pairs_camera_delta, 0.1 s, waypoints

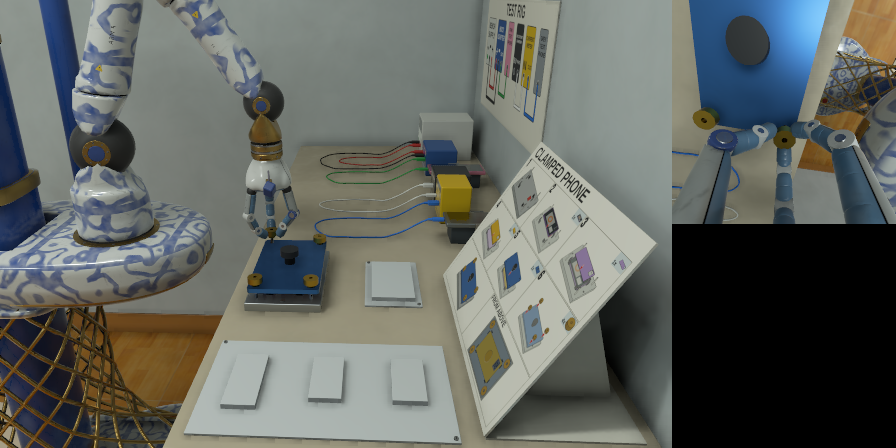R -128 10 1112, 1 92 39, -93 -14 35, 20, tips 0 -18 146, 16 8 146, -16 9 146. Base. Camera 505, -1 -92 -38

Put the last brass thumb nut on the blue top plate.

position x=+0 y=+6 z=+3 rotation rx=+0.0 ry=+0.2 rz=+0.1 grip=-15 thumb thumb_x=+0 thumb_y=+7 thumb_z=-3 index index_x=-9 index_y=-6 index_z=-5 middle middle_x=+10 middle_y=-6 middle_z=-5 | base forward=+0 left=+0 turn_left=+0.0
